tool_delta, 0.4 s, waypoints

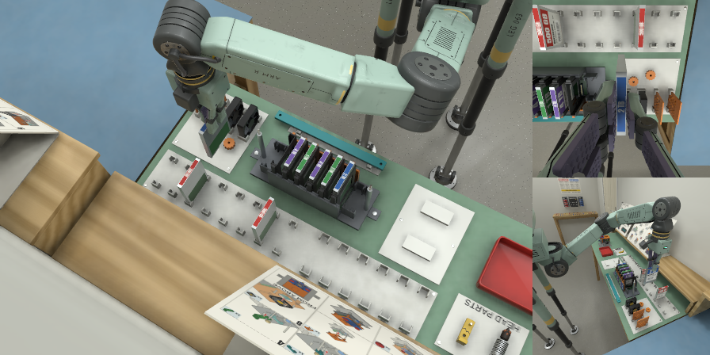R -177 906 504, -1 100 -1, -86 0 52, 9. Base. Camera 1146, -8 92 39, 100 9 0

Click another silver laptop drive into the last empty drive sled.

R451417504501499500491 B500500500
